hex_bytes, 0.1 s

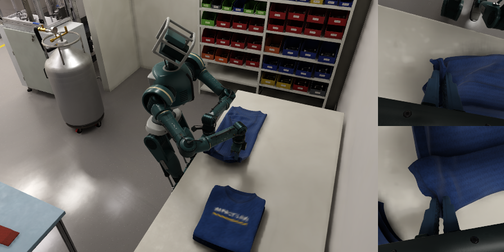R 234 1252 1261, -1 100 0, 41 1 91, 8. L 74 1251 1340, -1 100 0, 42 0 91, 7. Base. Camera 2156, -2 63 78, 100 3 0

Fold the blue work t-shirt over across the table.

7FA83C788800800800ED97FF841789800800800F55800800800
